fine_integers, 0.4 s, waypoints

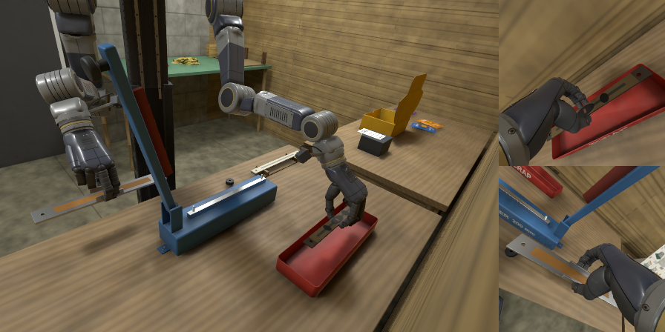R 406 -219 933, 0 0 -100, 97 26 0, 32, tips 15 22 124, 24 69 125, 7 69 125, -10 43 56, -22 42 51. L 679 269 894, 4 1 -100, -96 -27 -4, 19, tips 15 -25 124, 23 -59 125, 6 -59 126, -10 -43 56, -22 -42 51. Base. Camera 999 -230 1325, -72 48 -50, 50 86 10
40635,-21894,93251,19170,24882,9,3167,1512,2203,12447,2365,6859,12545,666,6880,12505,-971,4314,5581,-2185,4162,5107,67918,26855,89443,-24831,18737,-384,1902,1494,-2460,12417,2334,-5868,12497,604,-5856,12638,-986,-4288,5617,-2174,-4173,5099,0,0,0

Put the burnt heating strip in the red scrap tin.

40557,-21917,93335,19173,24887,21,1674,1827,5900,11053,2122,4881,11928,528,5119,11802,-984,4251,5599,-2116,4075,5185,67931,26928,86606,-24785,18671,-442,461,1496,-4060,12017,2273,-5156,12274,562,-5058,12313,-1003,-4271,5599,-2136,-4174,5091,19,-6,-5
